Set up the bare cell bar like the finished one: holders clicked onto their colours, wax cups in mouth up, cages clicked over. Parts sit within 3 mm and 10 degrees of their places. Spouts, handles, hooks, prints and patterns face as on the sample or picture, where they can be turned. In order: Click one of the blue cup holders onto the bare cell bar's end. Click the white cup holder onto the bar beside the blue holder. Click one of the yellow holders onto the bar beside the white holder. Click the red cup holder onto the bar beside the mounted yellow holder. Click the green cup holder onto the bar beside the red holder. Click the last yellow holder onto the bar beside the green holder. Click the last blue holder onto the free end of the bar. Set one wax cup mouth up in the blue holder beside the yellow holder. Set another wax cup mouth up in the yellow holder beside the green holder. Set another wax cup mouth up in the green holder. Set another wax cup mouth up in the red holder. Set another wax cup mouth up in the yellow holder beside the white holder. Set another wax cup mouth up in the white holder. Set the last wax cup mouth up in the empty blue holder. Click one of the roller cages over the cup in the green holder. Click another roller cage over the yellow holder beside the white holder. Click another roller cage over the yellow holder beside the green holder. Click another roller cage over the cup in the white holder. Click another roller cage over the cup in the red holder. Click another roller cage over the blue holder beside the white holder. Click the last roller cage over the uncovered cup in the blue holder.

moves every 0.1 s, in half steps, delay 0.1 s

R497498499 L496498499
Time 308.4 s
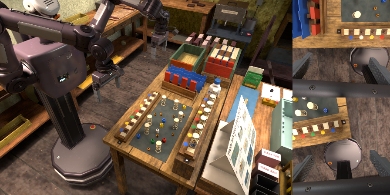C542 R463636402500600500444500417110e377553400 L522637494500600500444500417110e456566533

R497496499 L497494499
R496486499e504488501 L497486499e505488496
R496474499e504474501 L496474499e504474499
R496462501e506464498 L496462499e504464499
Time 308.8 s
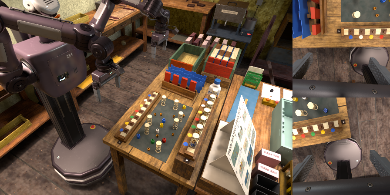C542 R463633402500600500444500417110e377550400 L522634494500600500444500417110e456563533

R496454501e504462501 L496452501e502458495
R497448499e503460503 L498448501e501456491
R497450499e503460503 L497450499e501456491
R497456499e504460501 L497456499e504458494
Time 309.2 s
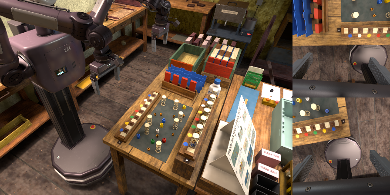C542 R463622402500600500444500417110e377541401 L522623494500600500444500417110e456554532

R497460499e506460500 L496458499e505460496
R496460499e506462498 L496458499e503460497
R496460499e504462499 L496458499e502460495
R496458499e504462501 L496458499e504460494
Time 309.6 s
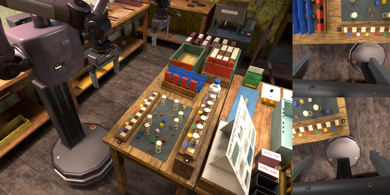C542 R463614402500600500444500417110e377534401 L522615494500600500444500417110e456547532

R496458499e506462500 L497458499e505460496
R497460499e506462500 L497458499e505460496
R497460499e506462500 L496458499e505460496
R496460501e506462500 L496460499e503460497
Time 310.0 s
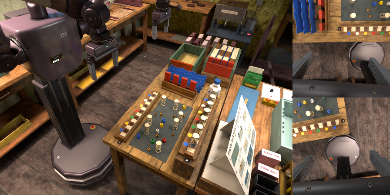C542 R463605402500600500444500417110e377525401 L522606494500600500444500417110e456538532

R496460501e506462500 L496460501e505460496
R496460499e506462500 L496458501e505462496
R497466499e508462499 L497464499e506464498
R497476499e509466497 L497474499e509468501
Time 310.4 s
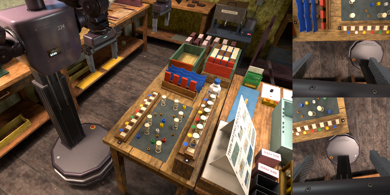C542 R463596402500600500444500417110e377514401 L522597494500600500444500417110e456527532

R496488499
hold
L496498499
hold
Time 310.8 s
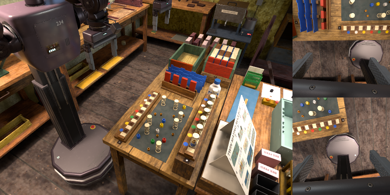C542 R463595402500600500444500417110e377512400 L522596494500600500444500417110e457525533

hold
hold
B501500495
R497498499 B502502484
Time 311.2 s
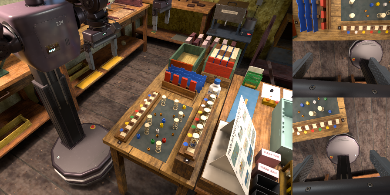C542 R463594402500600500444500417110e377512400 L522595494500600500444500417110e456525533

B504503469
B505504456
B507505445
B508506437
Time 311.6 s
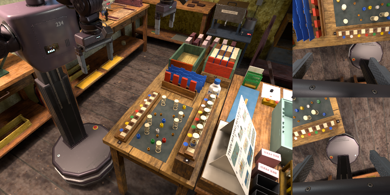C542 R457594391500600500433500425110e371512400 L527595474500600500433500426110e468525521

B509507431
B509507429
B509507430
B509506435
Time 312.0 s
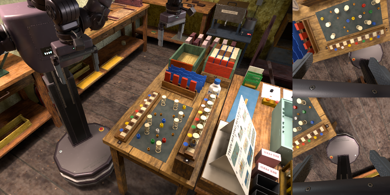C542 R445594376500600500420500439110e364512402 L531595445500600500420500439110e479525505

B508505442
B506504451
B505503463
B503502477
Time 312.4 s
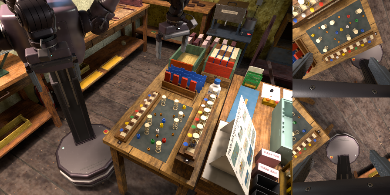C542 R433594365500600500411500454110e357511404 L528595418500600500411500454110e488525485

B501501491
hold
hold
hold
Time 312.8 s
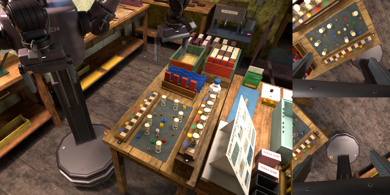C542 R430594364500600500410500456110e355511405 L527595414500600500410500456110e490525480

hold
hold
hold
hold
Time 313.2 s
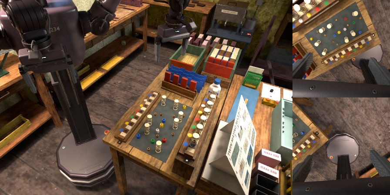C542 R430594363500600500410500456110e355512405 L527595414500600500410500456110e490525480

hold
hold
L497506503500500500460
L498518505500500500460e501502502
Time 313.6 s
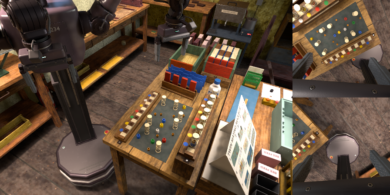C542 R430594364500600500410500456110e355512405 L528596414500600500410500456110e490525481

L500536513499502498460e503504508
L502550518e514514516
L504566524500502500460
L509576531500502500460
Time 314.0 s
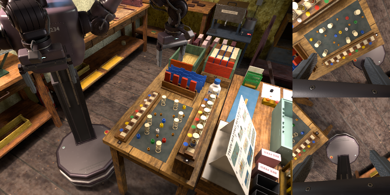C542 R430594364500600500410500456110e355512405 L529607418500600500409500458079e493528485

L511582537500502500460
L509582539500504500468
L509580544
L510578547499504498500
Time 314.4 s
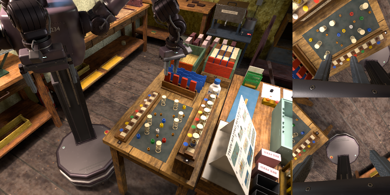C542 R431594364500600500410500456110e355512405 L532626426500600500409500459032e500537492

L512580547499506498500
L512580547500506500500
L512580547500506500500
L512580547
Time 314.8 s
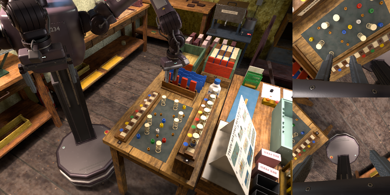C542 R430594364500600500410500456110e355512405 L535642435500600500407500463032e503544497

L511582545500504500500
L510580541500504500500
L509580537499504498500
L507578532
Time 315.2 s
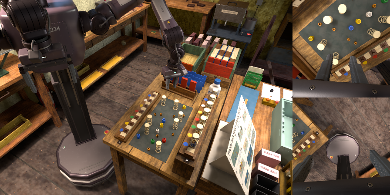C542 R430594364500600500410500456110e355512405 L538663445500600500406500467032e506554501

L505568526
L503558520500502500500
L499548509
L494540496501504497500
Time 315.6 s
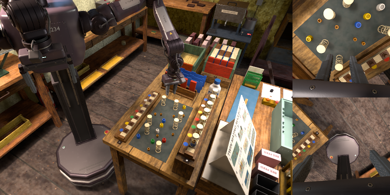C542 R430594364500600500410500456110e355512405 L539676449499600500405499468032e509560501

L488542477499506498500
L481550464500508500500
L481552462500506500500
L480550467500506500500
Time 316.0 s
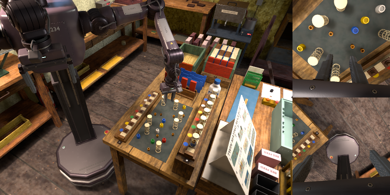C542 R430594364500600500410500456110e355512405 L537687443500600500404500472032e512574501

L480548467499506498500
L476550462499508498500
L475552460500508500500
L482542466500506500500
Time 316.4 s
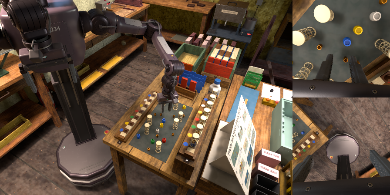C542 R430594364500600500410500456110e355512405 L533699435500600500403500477032e510603501

L488526479
L493512492499502498500
hold
L497498503500500500500
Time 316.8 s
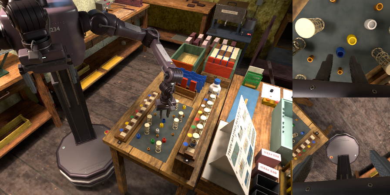C542 R430594364500600500410500456110e355512405 L531705431500600500402500480032e508612497

L498496501
hold
L498498501
L499502503
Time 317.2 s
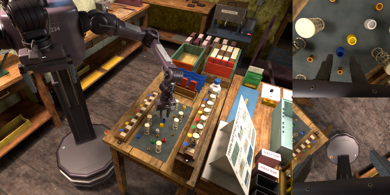C542 R430594364500600500410500456110e355512405 L531705431500600500402500480032e508612497

L498504505
L498506505
L499506503
hold
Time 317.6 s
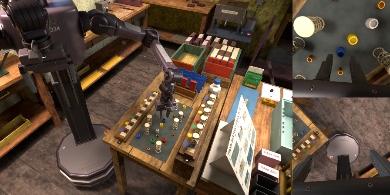C542 R430594364500600500410500456110e355512405 L531706431500600500402500480032e508613497

hold
L498498501
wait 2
L494496502
hold
